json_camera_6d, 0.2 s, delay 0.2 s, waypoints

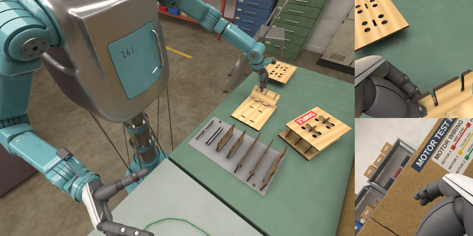R -66 164 339, 97 -23 -4, 15 76 -63, 96, tips 15 -12 123, 21 106 124, 4 106 125. L 475 -161 965, 5 96 27, -65 24 -73, 1, tips 15 -40 125, 21 -56 125, 4 -56 126. Base. Camera 1587, -2 -67 -74
{"right": {"position": [-0.066, 0.164, 0.339], "rotation": [-0.174, -0.608, -0.775, 0.153, 0.761, -0.631], "gripper": 0.096, "thumb": [0.015, -0.012, 0.123], "index": [0.021, 0.106, 0.124], "middle": [0.004, 0.106, 0.125]}, "left": {"position": [0.475, -0.161, 0.965], "rotation": [0.761, 0.135, -0.634, -0.646, 0.235, -0.726], "gripper": 0.001, "thumb": [0.015, -0.040, 0.125], "index": [0.021, -0.056, 0.125], "middle": [0.004, -0.056, 0.126]}, "base": [0.000, 0.000, 0.000]}

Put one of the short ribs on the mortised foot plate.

{"right": {"position": [-0.066, 0.164, 0.339], "rotation": [-0.174, -0.608, -0.775, 0.153, 0.761, -0.631], "gripper": 0.096, "thumb": [0.015, -0.012, 0.123], "index": [0.021, 0.106, 0.124], "middle": [0.004, 0.106, 0.125]}, "left": {"position": [0.476, -0.155, 0.971], "rotation": [0.760, 0.133, -0.636, -0.647, 0.237, -0.724], "gripper": 0.000, "thumb": [0.015, -0.056, 0.119], "index": [0.020, -0.046, 0.122], "middle": [0.004, -0.049, 0.123]}, "base": [0.000, 0.001, 0.000]}
